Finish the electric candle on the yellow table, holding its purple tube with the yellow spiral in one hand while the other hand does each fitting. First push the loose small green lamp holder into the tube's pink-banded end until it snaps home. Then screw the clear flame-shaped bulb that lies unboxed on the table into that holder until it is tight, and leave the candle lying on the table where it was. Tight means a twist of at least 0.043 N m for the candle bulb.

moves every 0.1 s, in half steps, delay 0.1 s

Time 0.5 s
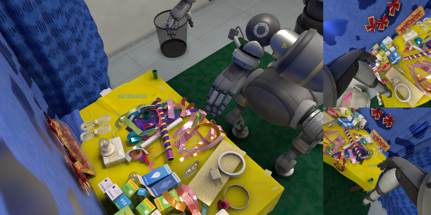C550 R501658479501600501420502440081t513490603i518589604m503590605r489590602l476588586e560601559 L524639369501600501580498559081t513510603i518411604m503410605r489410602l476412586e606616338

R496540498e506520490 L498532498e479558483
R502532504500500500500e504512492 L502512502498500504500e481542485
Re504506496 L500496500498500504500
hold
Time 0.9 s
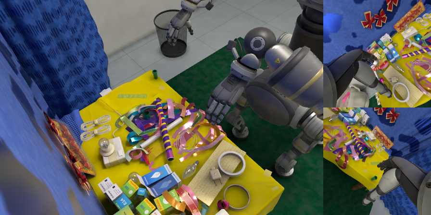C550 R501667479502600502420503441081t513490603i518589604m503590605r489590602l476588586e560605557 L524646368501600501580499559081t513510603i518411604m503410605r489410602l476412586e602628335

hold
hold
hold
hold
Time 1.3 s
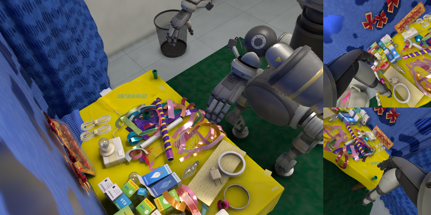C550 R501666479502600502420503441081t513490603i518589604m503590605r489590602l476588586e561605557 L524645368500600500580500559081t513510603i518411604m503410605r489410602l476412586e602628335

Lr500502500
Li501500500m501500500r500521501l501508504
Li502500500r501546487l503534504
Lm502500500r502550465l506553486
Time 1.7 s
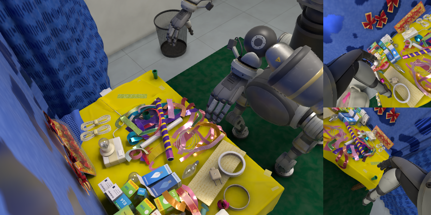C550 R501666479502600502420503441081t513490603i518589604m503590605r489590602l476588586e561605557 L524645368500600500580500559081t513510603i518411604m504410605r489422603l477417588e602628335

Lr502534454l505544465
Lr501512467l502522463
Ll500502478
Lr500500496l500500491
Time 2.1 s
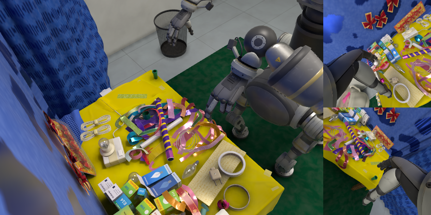C550 R501666479502600502420503441081t513490603i518589604m503590605r489590602l476588586e561605557 L524645368500600500580500559081t513511603i520411604m505410605r491466558l482468556e602628335

hold
Rr500498500 Ll501500498
Ri501500500m501500500r500479500l501492504
Ri502500500r501454487l503466504
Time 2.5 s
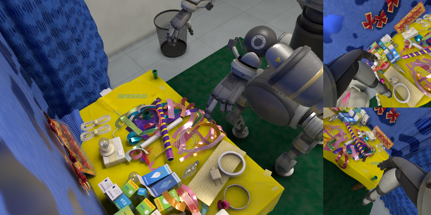C550 R501666479502600502420503441081t513490603i518589604m503590605r489588602l476588586e561605557 L524645368500600500580500559081t513511603i520411604m505410605r492466556l482468551e602628335

Rm502500500r502450465l506447486
Rr502467454l505456465
Rr501489469l502478463
Rr501498486l500498478
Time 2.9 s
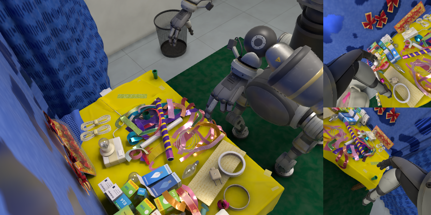C550 R501666479502600502420503441081t513490603i520589604m505590605r491534564l482533566e561605557 L524645368500600500580500559081t513511603i520411604m505410605r492466556l482467551e602628335

Rr500500496l500500493
R496502500t500502501i500495501m500498500l501500496 L496502502500502502500t500498501i500505501m500502500
R480508499t500505501i500492501m500494500l501500497 L486514509498506506500t500495501i500508501m500506500
R460516498t500508501i500489501m500491500 L471530519496510510500t500492501i500511501m500509500
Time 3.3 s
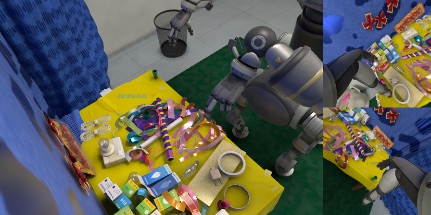C550 R500667479502600502420503441081t513490604i520586605m505589605r492534556l482532552e560606557 L523645368499600500581501559081t513510604i520414605m505412605r492466556l482467551e602628335

R440524497t500510501i500490500m500490500 L453546528493514516500t500490501i500510500m500510500
R424530496500500502500t500511500i500490500m500489500 L442556533491518520500t500489500i500510500m500511500
R414534498t500511500i500490500m500489500 L438562537489522521500t500489500i500504500m500511500
R412534498498500502500t500510500i500495500m500490500 L436562539489522523500t500491500i500505500m500505500e491522526
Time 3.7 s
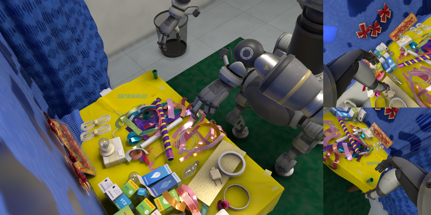C550 R486672478502600502420502441059t513503605i520573605m505576605r492534556l482533550e549608555 L512655374487599495586514548059t513497605i520427605m505424605r492466556l482467551e600633339

R414538498t500505500i500496500m500495500 L436564539491522524500t500496500i500504500m500505500e489522527
R422546498498500502500t499500500i500499500m500499500 L434564539491524526500i500501500m500501500e486524531
R448560497t500513499i500492499m500494499r500500498l500500499 L434566537491524524500t501484498i500507499m500509498r500500498l500500498e484526533
R474568499500500502500t500501500i500499500m500499500r500499500l500499500 L438566537491522524500t500499500i500501500m500502500r500500499l500500499e480526537
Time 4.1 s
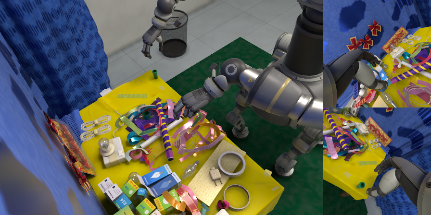C550 R469682477501600500420501440047t512509605i520568605m505569605r492534556l482533550e533609550 L497669383469595491589533531049t513491605i520430605m505430605r492466556l482467551e597638345

R492558500t501506500i500497500m500496500l500500499 L444572533493518522500t500490499i500506500m500506500e482526541
R498540500t500496500i500504500m500502500r500500501l500500501 L455580526493516518500t499507500i500498500m500497501r500500501l500500501
R500520500m500501500 L473584515496510510500
L490584507500504504500
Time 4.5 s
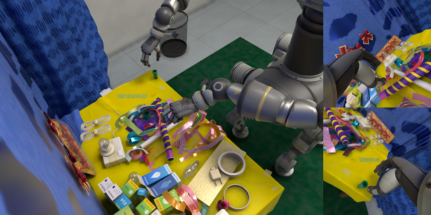C550 R467693477500600501420501440040t513513605i520566605m505566605r492533556l482533550e531615546 L486685389455589491587546517039t513485604i520434605m505434605r492466555l482467550e593644354

L498566502e500518530
L500544498
L500520498
hold
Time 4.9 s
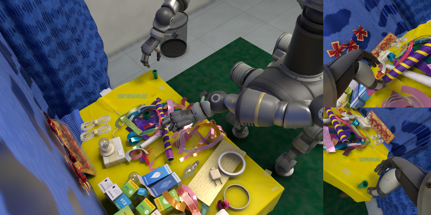C550 R467693477500600500420500440044t513511604i520568605m505567605r492534556l482533550e531616546 L485698389454588491587547516046t512490604i520432605m505431605r492466556l482467550e593648361

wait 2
L500500500
R500504500 L498504500
R500522500 L488520497
R500540500 L480536495
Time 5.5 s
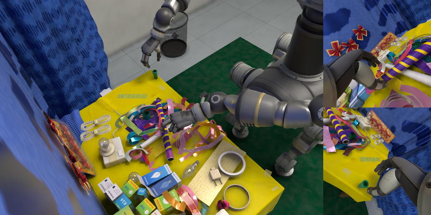C550 R467694477500600500420500440044t513511604i520568605m505567605r492534556l482533550e531616546 L485699389454588491587547516046t512490604i520432605m505431605r492466556l482467550e593648362

R498548500 L476544495
R498548500498500502500 L476542495
R500540500 L482536497
R500530500 L488526499
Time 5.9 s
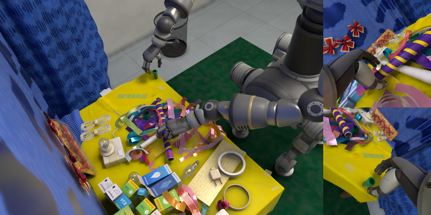C550 R467704477500600500420500440044t513511604i520568605m505567605r492534556l482533550e532622542 L480708388454588491587547516046t512490604i520432605m505431605r492466556l482467550e589650368

R500514500 L494514500
R500504500
hold
Rt500502500i500498500m500498500 Lt500497500i500502500m500502500
Rt500505500i500495500m500495500 Lt500494500i500505500m500505500
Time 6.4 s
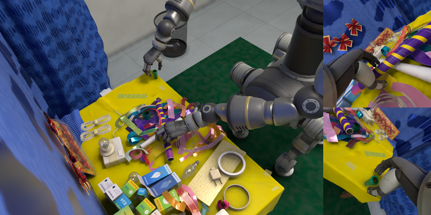C550 R467707477500600499420499440044t513511604i520568605m505567605r492534556l482533550e533625541 L479711388454588491587547516046t512490604i520432605m505431605r492466556l482467550e587650371

Rt500505500
Rt500505500i500495500m500495500 Lt500495500i500505500m500505500
Rt500504500i500496500m500495500 Lt500496500i500504500m500505500
Rt500504500i500496500m500495500 Li500504500m500505500
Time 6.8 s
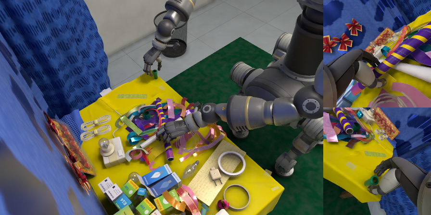C550 R467707477500600499420499441034t513516604i520563605m505562605r492534556l482533550e533625541 L479711388454588491587547516036t512485604i520437605m505436605r492466556l482467550e587650371

Rt500504500i500496500m500495500 Lt500497500i500504500m500505500
Rt500504500i500496500m500495500 Lt500497500i500504500m500505500
Rt500504500i500496500m500495500 Lt500497500i500504500m500505500
Rt500505500i500496500m500495500 Lt500497500i500504500m500505500
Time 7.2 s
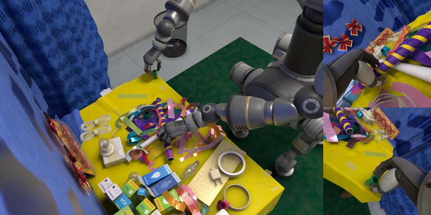C550 R467707477500600500420499441024t513520605i520558605m505556605r492534556l482533550e533625541 L479711388454588491587547516027t513481604i520442605m505442605r492466556l482467550e587650371

Rt500499500i500496500m500501500 Lt500496500i500504500m500505500
Ri500496500 Li500504500m500505500
Rt500503499i501500500m500498499 Lt500501500i500504500m500500499
Rt501512497i500498499m500494498r500500499l500500499 Lt500496499i500501499m500503498
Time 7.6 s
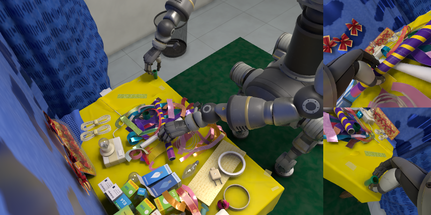C550 R467707477500600500420499441023t513520605i520554605m505556606r492534556l482533550e533625541 L479711388454588491587547516021t513479605i520446605m505447606r492466556l482467550e587650371

Rt501516496i499495498m500491497r500500497l501500498 Lt501488497i500503498m500505497r500500498l500500498
Rt500510498i499497499m500494498 Lt502481495i499506498m499508497l501500498
R500494500t500510498i499496499m499493498l501500498 L498494500i499507498m499508497r500500497e496494492
R500474500t500512497m499492497r500500498l501500498 L498472500t501488496i499507498r500500498l501500498e499490478
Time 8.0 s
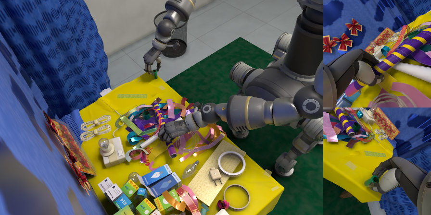C550 R467707477500600500420499441019t513523604i520554605m506555605r492534554l482533549e533625541 L479711388454588491587547516012t513474603i520448604m505450604r492466554l482467549e587650371

R500454500t500513497i499495499r500500498 L500452500t499492498i499507498m500506498r500500498e504488468
R500448500m500492497r500500498l500500498 L502448500m500506498r500500498l500500498
R500456500t500514496r500500498l500500498 L500456500t499493498r500500498l500500498
R500476500m500491497r500500498 L500478502t500491497i500505499r500500498
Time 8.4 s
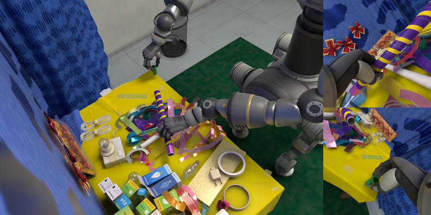C550 R467699477500600500420499441019t513523604i519553605m505555605r492534552l483533547e532620544 L479702388454588491587547516003t514469602i519453603m505454603r492466551l482467547e587648366

R500492500r500500498l500500498 L500492502t500490497m500504499r500500498l500499498
Rt501514496i500495498r500500498 Lr500499498
Rt501515496r500501498l500501499 Lt500489497i499505499m500505499l500499498
Rm500490496l500501499 Lt500489496i499506498m500505498
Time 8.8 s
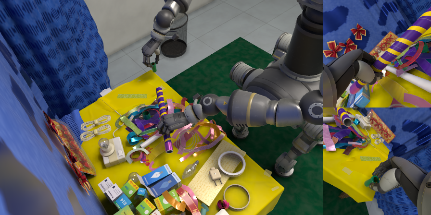C550 R467696477500600500420499441018t513523604i520553605m505555606r492533549l482533544e532618545 L479699388454588491587547516002t513469603i520453604m505456603r492466549l482466545e588647364

Li499507498r500499499l500499499
R500490494500498500500t501516496i499495499r500501499l500501499 L500496498494500500500t501488496m499505498l500499499
R501476482500494500500t501516495 L500486494486500497500
R502458468500488500500t501517495 L502476492478498495500
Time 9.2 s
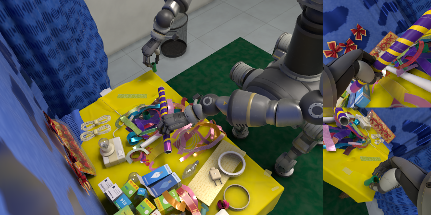C550 R467695477500600500420499440018t513523605i520553605m506555606r492534548l482534543e531617545 L479699388454588490587547516000t512468603i520454604m505457604r492465548l482465543e588647364

R502442454500484500500i499494498m499489496r499501499 L504470490470498494500
R503432448502480500500l500501500 L504466490464498494500
R503428444500480500500t501517494m499489495 L503464488462498492500e481484489
R503426440500480500500 L503462488462498492500e479484489
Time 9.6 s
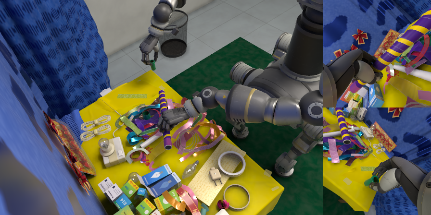C550 R467683468499600500427500431018t513523605i520553605m505555606r491536547l482535543e524611545 L479693385458586471589546507000t512468603i520454604m504457604r492464548l482465543e586645362

R505428438500478500500 L503462488462498494500e482486493
R503430436500476502500 L505462488462498494500e482488495
R503432436500476502500 L503460488462496492500e482486495
R503434432500476500500 L503460488462496492500
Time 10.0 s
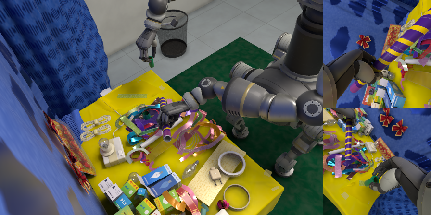C550 R468667454499600500440499420018t513523604i520553605m505554605r491536547l482535543e515604542 L480684382463576447591542495000t512468603i520454604m504457604r492464548l482465543e582642360

R504436428500474500500 L503458488462498492500
R504440426500474500500 L505460488462498492500
R504442426500474502500 L503458486462498494500t502488496i498507497r500499499
R504444424500472502500 L503462486462498494500
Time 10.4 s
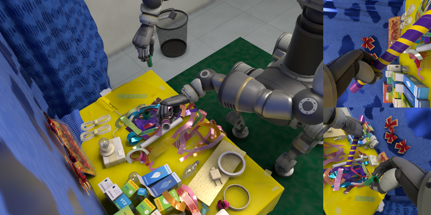C550 R469654439498600500456499410018t513523604i520553605m505554605r491536547l481535543e508610533 L481675378468560426593533487000t512468603i520454604m504457604r492464548l482465543e578639359

R504444422498472500500 L503466486462498492500e482482495
R504444422498472500500 L503474486462498492500e482482497
R504444424500474502500 L503480486462498494500e484486497
R504444424500474502500 L505486486464498494500
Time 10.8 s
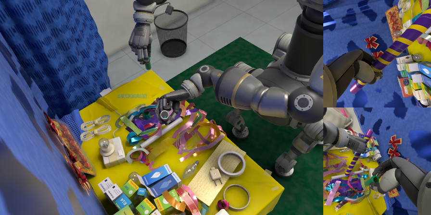C550 R470642423498600499476499403018t513523604i520553605m505554605r491536547l482535543e499617517 L482666375472538412595523480000t512468603i519454604m504457604r492463547l482465543e575635358

R504444424500472502500 L503490484464496492500
R504444424500472502500 L503494484462496492500
R506446422500474500500 L505496486462498494500
R512456419500478500500 L505502484464498494500
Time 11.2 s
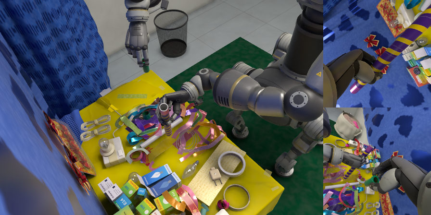C550 R471629406496600499496499400018t513523604i520553605m505554605r491536547l482535543e491618498 L483663371475513404597512477000t512468603i519455603m504457604r492463547l482465543e572634359

R520468415500482502500 L503508484466498492500
R530484415500488502500 L502522490474498495500
R540500418500494500500 L502540496e495508520
R542514422 L502546500498500500500
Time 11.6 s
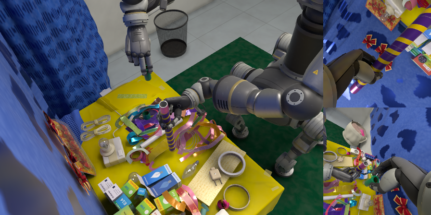C550 R476622388496600499510499401018t513523604i520553605m505554605r491536547l481535543e487616478 L484665368477491403597502477000t512468603i519455603m504458604r492463547l482465543e571634360

R542522428498498500500 L500534498
R533532448 L500520500
R517542473t500517495m500489495
R504544490
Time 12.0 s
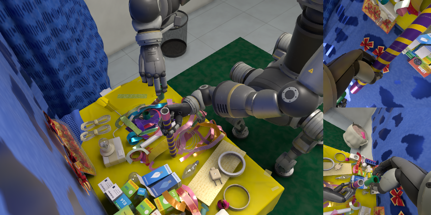C550 R484627373496600499512499401018t513523604i520553605m505554605r491536547l481535543e489618465 L484672368477489403597502477000t512468603i519455603m504458604r492463547l482465543e571636364

R500540498
R500528500 Lt501489496i499506498m500505497
hold
hold
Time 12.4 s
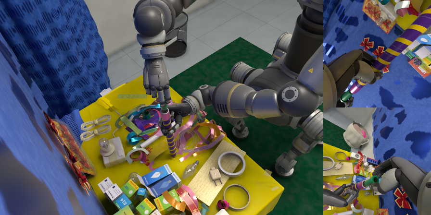C550 R485635372496600498512499401018t512523604i520552605m505554605r491536547l481535543e492622466 L484672368477490403597502477000t512468603i519455603m504458604r492463547l482465543e571636364

hold
R496502498502500498500
R496502496504500496500
R498504496504500496500
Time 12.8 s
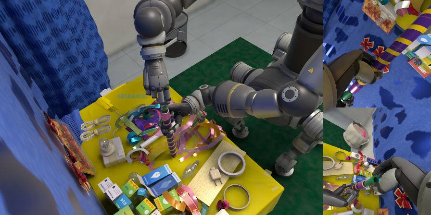C550 R485635372497600499512499401018t512523604i520552605m505554605r491536547l481535543e492622466 L484672368477490403597502477000t512468603i519454604m504458603r492463547l482465543e571636364

hold
R498504500
R500504500
R500504500
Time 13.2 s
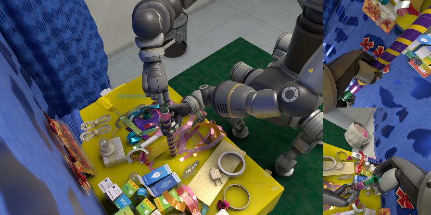C550 R484636371498600501512501401018t512523604i520552605m505554605r491536547l482535543e492622465 L484672368477490403597502477000t512468603i519454604m504458603r492463547l482465543e571636364

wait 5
R500500498
R500502498
hold
R500504500 Lt503489497i499507498
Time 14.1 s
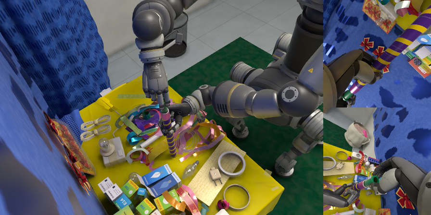C550 R484637371498600501512501401018t512523604i520552605m505554605r491536547l481535543e492622465 L484672368477490403597502477000t512468603i519454604m504458603r492463547l482465543e571636364

hold
R500504500
hold
R500504500
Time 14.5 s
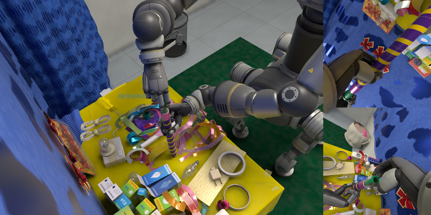C550 R485637371498600501512501401018t512523604i520552605m505554605r491536547l482535543e492622465 L484672368477490403597502477000t512468603i520454604m504458603r492463547l482465543e571636364

hold
R498504500 Lt502489496i498508497m500504498
R498504500
hold
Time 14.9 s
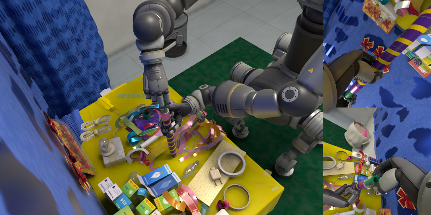C550 R484638371498600501512501401018t512523604i520552605m505554605r491536547l482535543e492623465 L484672368477490403597502477000t512468603i519454604m504458603r492463547l482465543e571636364

hold
hold
R500502500
R500506500
R500508500
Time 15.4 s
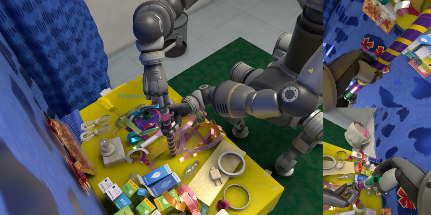C550 R484639371498600501512501401018t512523604i520552605m505554605r491536547l481535543e492623465 L484672368477490403597502477000t512468603i519454604m504458603r492463547l482465543e571636364

R500508500t500514496i499496499m500491496
Rt500505499i500499500m500497499
Rt500499500i500501500m500501500
hold
Rt500499500i500501500m500501500
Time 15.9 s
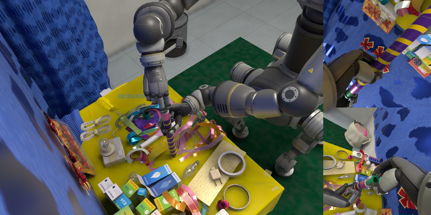C550 R484640371498600501512501401021t512521605i520554605m505555605r491536547l481535543e492623465 L484672368477490403597502477000t512468603i519454604m504458603r492463547l482465543e571636364

Ri500501500
Rt500497500i500503500m500503500
Rt500495500i500506500m500506500r500500501l500499502
Rt500496500m500505500r500499503
Rt500498500i500504501r501497504l501498505
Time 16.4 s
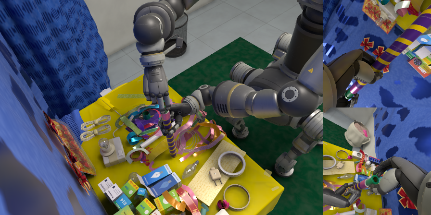C550 R484640371498600501512501401029t512517605i520558605m505560605r491536548l481535544e492623465 L484672368477490403597502477000t512468603i519454604m504458603r492463547l482465543e571636364

R500498500r500499505l500499502
R500488500t500497500i500505500m500503500l501498503
R500474500m500504500r500500503l501499502
R500470498i500504500r500500502l501499502
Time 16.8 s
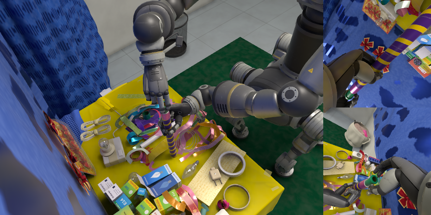C550 R484638371498600501512501401035t512515605i520563605m505563605r491534553l482533547e492623465 L484672368477490403597502477000t512468603i519454604m504458603r492463547l482465543e571636364

R500476498r500500502
R498486500l500500501
Rr500500501
hold
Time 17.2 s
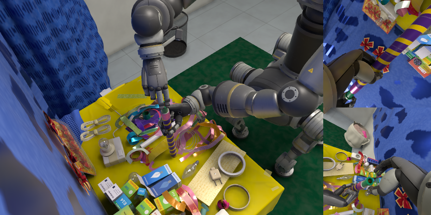C550 R484633371498600501512501401039t512514605i520566606m505566605r492534555l482532549e491621464 L484672368477490403597502477000t512468603i519454604m504458603r492463547l482465543e571636364

hold
R500502500
hold
R500502498 Lt501489496i499509496m500503498
hold
R500502500
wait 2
Rt501500500
Rt513505500i500508500m500504501r500500501l500500501 L500502500500500498500
Rt535523494i501523497m500515502r500500514l500500504
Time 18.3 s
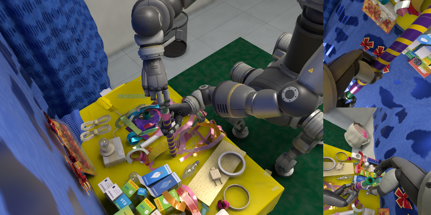C550 R484634371498600501512501401039t512514605i520566606m505566605r492534555l482532549e491621464 L484672368477490403597502477000t512468603i520455603m504458603r492463547l482465543e571636364

Rt544542481i502541487m499544495r497522541l497507525
Rt532555467i502545478m498549487r494566539l489536537
Rt505554462i501529482m498540483r494583514l483563522
Rt488537474r497564490l486563498
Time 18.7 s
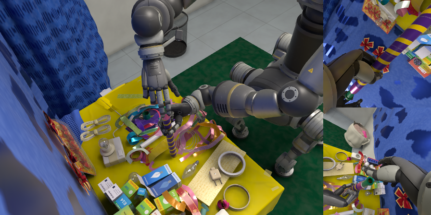C550 R484634371498600501512501401042t559550589i522605595m505604603r489553596l480539575e491621464 L484672368477490403597501477000t512468603i520455604m504458603r492463547l482465543e571636364

Rt486519487i500504496m500509492l495539485
Rt493506497i500504496m500507493r500509493l500511492
R500502498498500500500t496502500r500505495l501504496
R500510496492500498500i500501498r500504496l501502497
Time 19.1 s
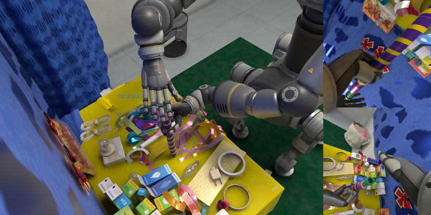C550 R484634371498600501512501401023t549586563i523619583m504625589r486617586l466601575e491621464 L484672368477490403597501477000t512468603i520455604m504458603r492463547l482465543e571636364

R502518496482500497500t498501500i500500499
R502530492472500495500i500499500
R502538490466500494500i500499500
R505542488464502494500i500503496
